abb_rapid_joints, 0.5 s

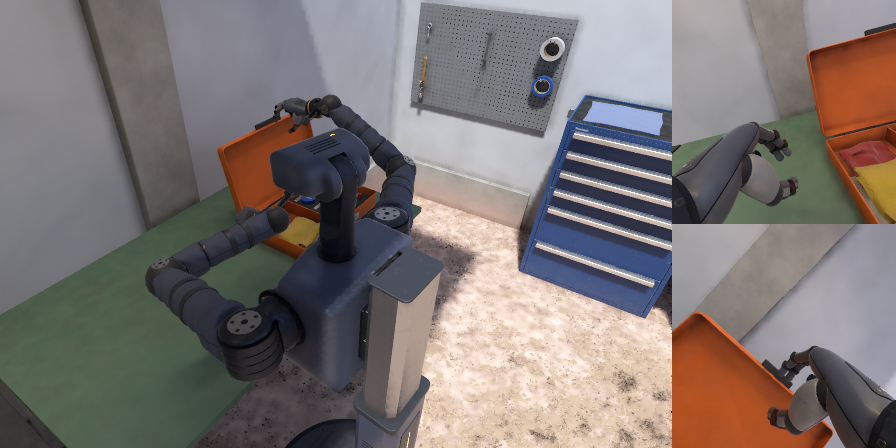R joints 84 66 -55 75 77 -47 -6, 690 -494 1180, 56 -4 -83, 82 15 55, 46, tips 15 16 124, 24 77 125, 6 78 125, -10 40 66, -21 39 59. L joints 81 -2 -87 102 23 -95 117, 515 -170 992, 35 -37 -86, -93 -24 -28, 30, tips 15 -24 124, 24 -69 125, 7 -70 125, -10 -40 66, -21 -39 59. Torso joints 651. Base. Camera -388 546 1803, 51 -63 -58, -77 -63 1
T_ROB_R: MoveAbsJ [83.7,66.3,-55.0,74.6,77.5,-46.6,-6.0], vmax, fine, tool0;
T_ROB_R: g_MoveTo 46.3;
T_ROB_R: Set_thumb [14.7,16.1,124.3];
T_ROB_R: Set_index [23.8,77.3,125.5];
T_ROB_R: Set_middle [6.4,77.5,125.2];
T_ROB_R: Set_ring [-10.1,40.3,66.0];
T_ROB_R: Set_little [-21.4,38.7,59.3];
T_ROB_L: MoveAbsJ [81.2,-1.6,-87.3,101.7,23.0,-94.7,117.3], vmax, fine, tool0;
T_ROB_L: g_MoveTo 30.3;
T_ROB_L: Set_thumb [14.8,-24.3,124.2];
T_ROB_L: Set_index [24.1,-69.2,125.1];
T_ROB_L: Set_middle [6.7,-69.9,124.8];
T_ROB_L: Set_ring [-9.8,-39.9,66.4];
T_ROB_L: Set_little [-21.1,-39.2,59.5];
Set_torso [651.1];
Set_base [0.0,0.0,0.0];

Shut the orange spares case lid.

T_ROB_R: MoveAbsJ [84.8,60.1,-55.0,66.1,77.2,-46.2,-10.2], vmax, fine, tool0;
T_ROB_R: g_MoveTo 54.2;
T_ROB_R: Set_thumb [14.7,12.1,124.3];
T_ROB_R: Set_index [23.8,81.2,125.5];
T_ROB_R: Set_middle [6.4,81.6,125.2];
T_ROB_R: Set_ring [-10.1,40.3,66.3];
T_ROB_R: Set_little [-21.1,38.7,59.3];
T_ROB_L: MoveAbsJ [81.2,-1.6,-87.3,101.7,23.0,-94.8,117.3], vmax, fine, tool0;
T_ROB_L: g_MoveTo 30.6;
T_ROB_L: Set_thumb [14.8,-24.4,124.2];
T_ROB_L: Set_index [24.2,-69.4,124.9];
T_ROB_L: Set_middle [6.4,-70.4,124.8];
T_ROB_L: Set_little [-21.6,-39.3,59.5];
